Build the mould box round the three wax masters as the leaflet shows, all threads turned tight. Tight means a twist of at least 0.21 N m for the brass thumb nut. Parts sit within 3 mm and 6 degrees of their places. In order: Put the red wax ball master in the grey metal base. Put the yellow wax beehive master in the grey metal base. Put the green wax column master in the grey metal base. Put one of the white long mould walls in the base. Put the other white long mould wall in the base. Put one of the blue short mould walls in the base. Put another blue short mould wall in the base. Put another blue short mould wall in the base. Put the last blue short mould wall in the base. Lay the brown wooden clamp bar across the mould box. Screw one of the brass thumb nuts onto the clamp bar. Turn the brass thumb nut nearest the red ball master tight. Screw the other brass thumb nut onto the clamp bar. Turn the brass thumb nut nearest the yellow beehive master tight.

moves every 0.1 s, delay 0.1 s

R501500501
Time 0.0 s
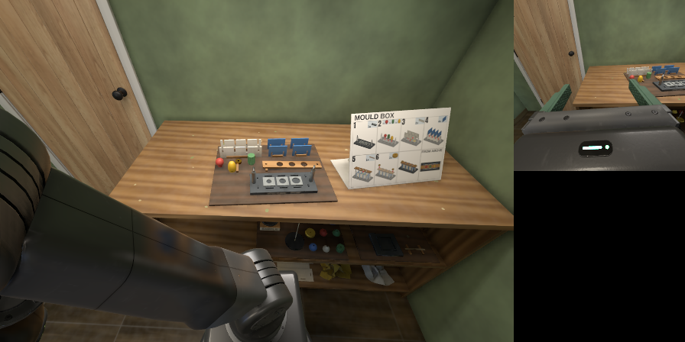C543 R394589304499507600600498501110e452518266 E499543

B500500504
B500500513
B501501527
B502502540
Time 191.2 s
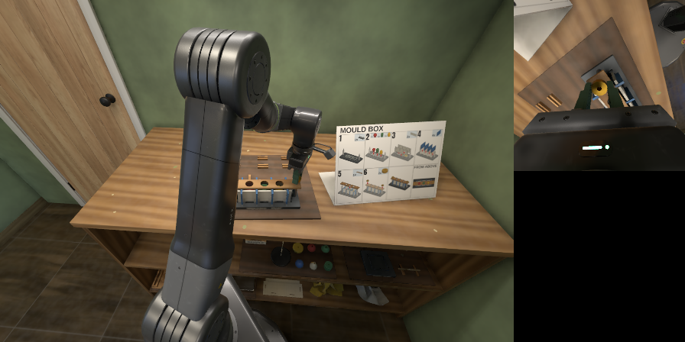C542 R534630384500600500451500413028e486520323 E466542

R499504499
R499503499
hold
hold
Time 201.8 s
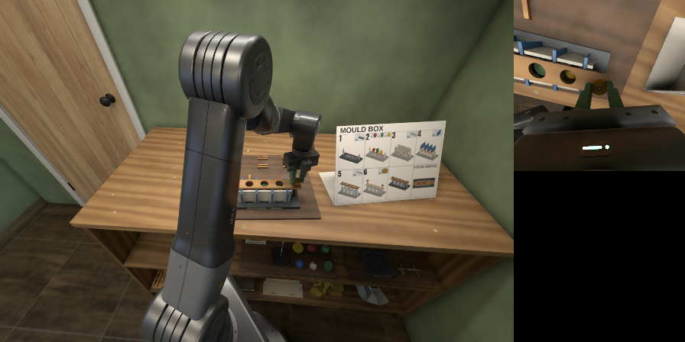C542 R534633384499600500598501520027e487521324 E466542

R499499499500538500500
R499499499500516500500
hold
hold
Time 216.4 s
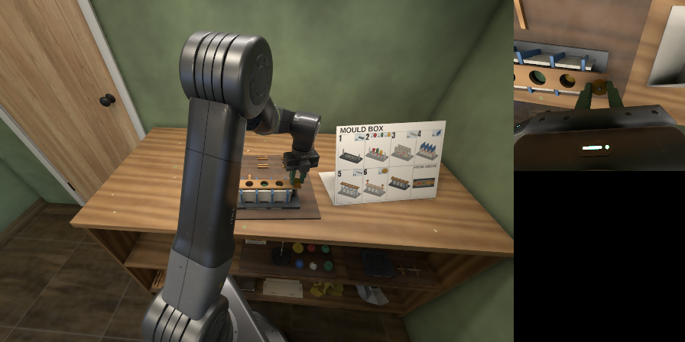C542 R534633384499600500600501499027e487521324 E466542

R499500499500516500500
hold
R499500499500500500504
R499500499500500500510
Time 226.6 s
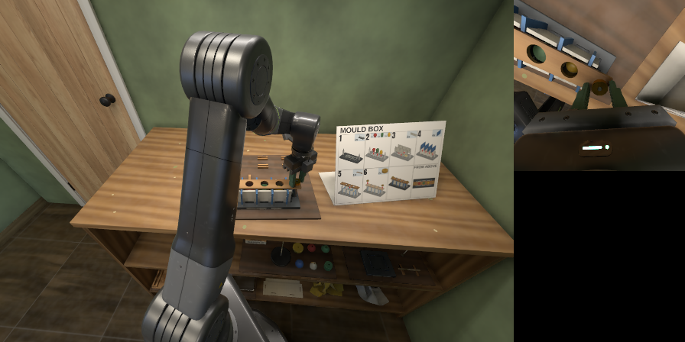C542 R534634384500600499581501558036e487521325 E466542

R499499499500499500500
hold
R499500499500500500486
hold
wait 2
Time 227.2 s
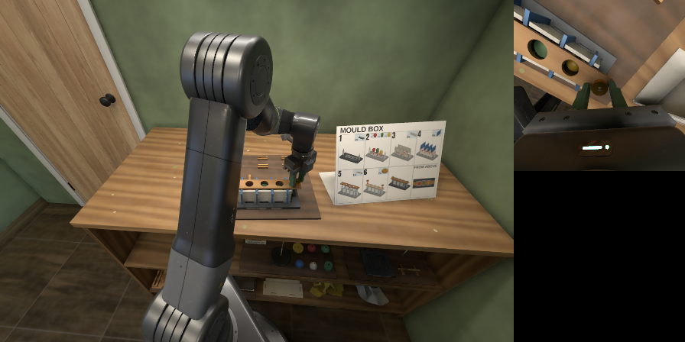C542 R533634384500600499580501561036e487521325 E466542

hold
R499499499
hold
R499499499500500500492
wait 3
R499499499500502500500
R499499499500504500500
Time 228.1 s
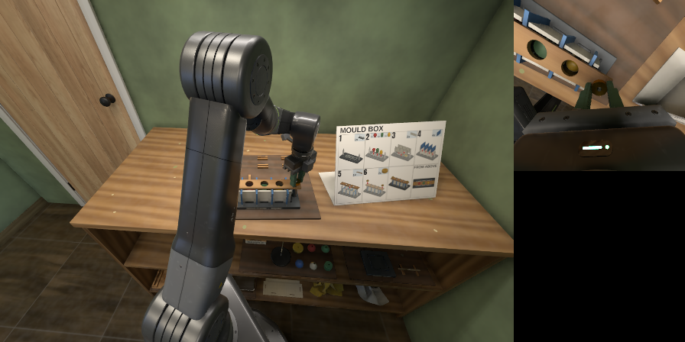C542 R533634384500600499580501560027e487521325 E466542

R499499499500505500500
R499499499500506500500
R500499499500507500500
R499499499500499500500
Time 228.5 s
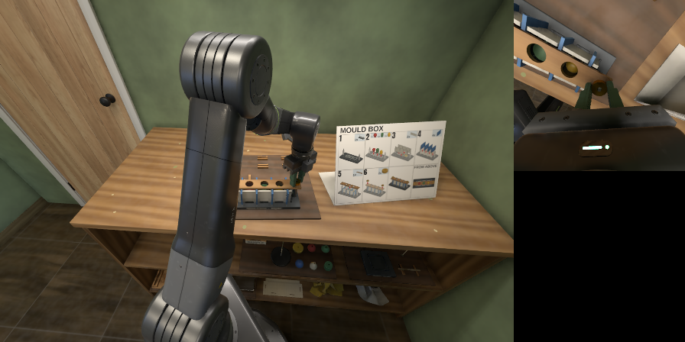C542 R533634384500600499583501555027e487521325 E466542

hold
hold
hold
R499499499500498500504
R499499499500503500500
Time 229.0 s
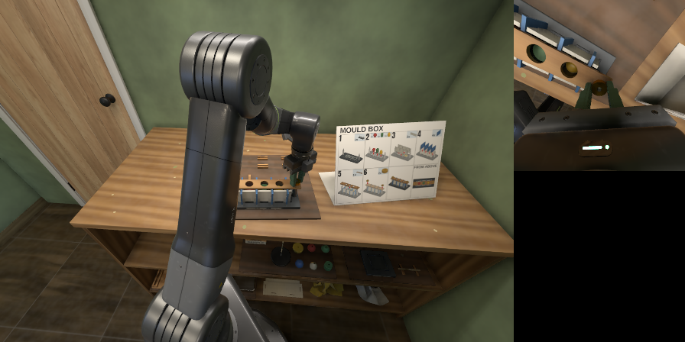C542 R533634384500600499583501556027e487521325 E466542

R499499499500515500500
R499499499500526500500
R500499499500531500490
R499499499500527500500
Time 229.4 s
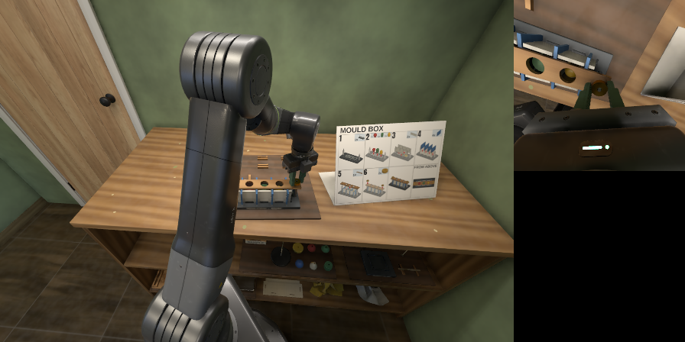C542 R533634384500600499596501529030e487521325 E466542

R499499499500515500500
hold
hold
R499500499500501500500
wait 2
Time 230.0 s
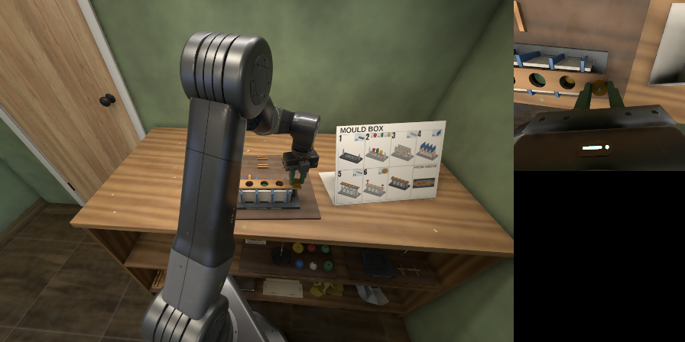C542 R533634384500600499599500517029e487521325 E466542

R499500499500501500531
hold
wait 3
R500499499
hold
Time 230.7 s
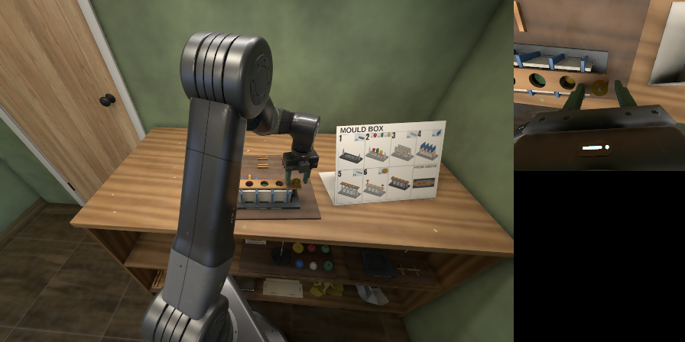C542 R533634384500600499599501516060e487521325 E466542

hold
R499495499
R499486499
R498475497
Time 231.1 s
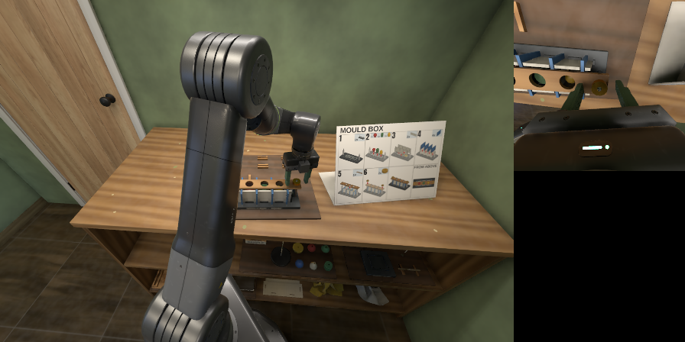C542 R533632384500600499599501516060e486520323 E466542

R495464493
R490459485
R484462475
R480468469
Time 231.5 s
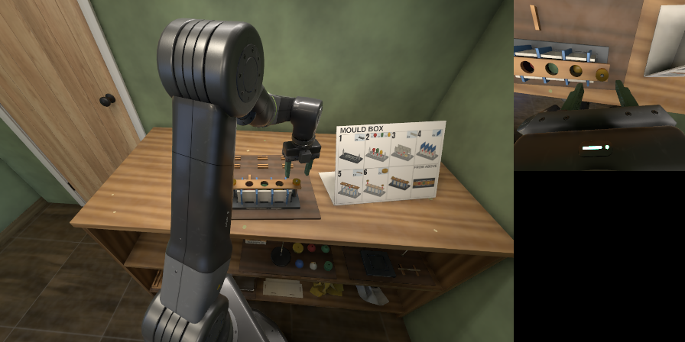C542 R531619381500600499599500516060e483516316 E466542

R481474471
R486480477
R491487485
R494492491
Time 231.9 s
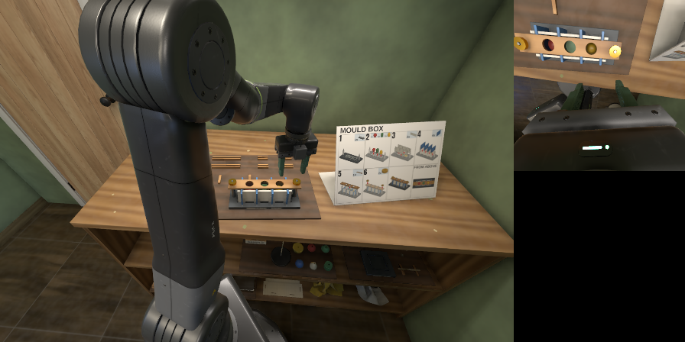C542 R524608369500600499599500516060e475510301 E466542

hold
hold
hold
hold
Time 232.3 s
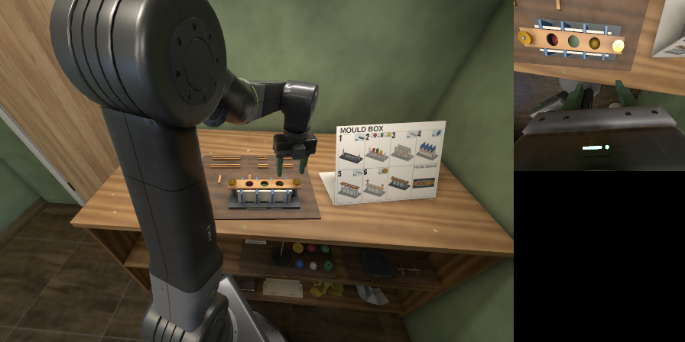C542 R523606367500600499599501516060e474510299 E466542

hold
R498500500
hold
hold
hold
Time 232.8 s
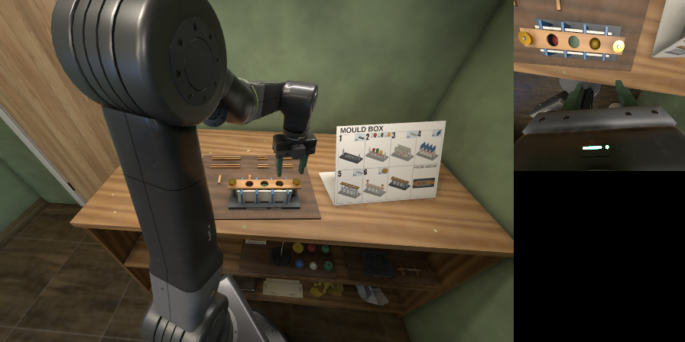C542 R523606367499600499599501516060e474510299 E466542

hold
hold
hold
hold
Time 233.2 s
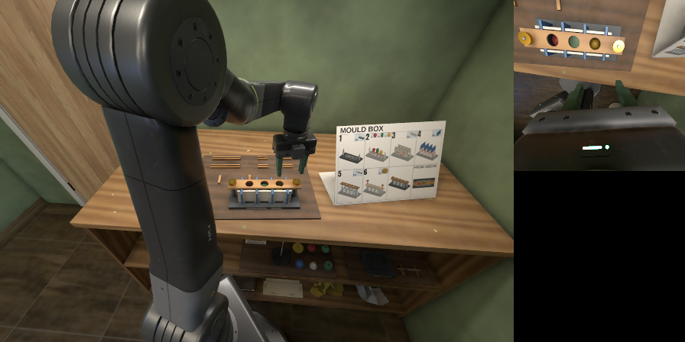C542 R523606367499600499599501516060e474510299 E466542

hold
hold
hold
hold
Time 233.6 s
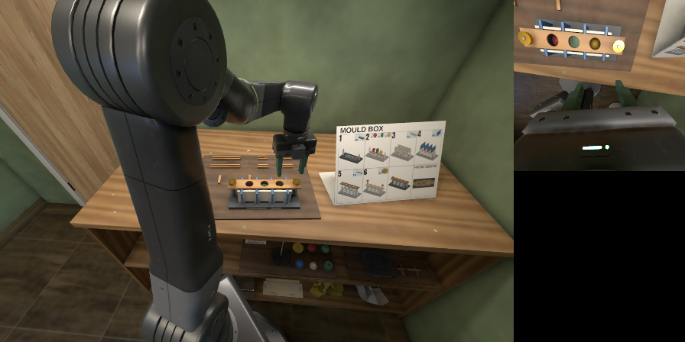C542 R523606367499600499599501516060e474510299 E466542

done
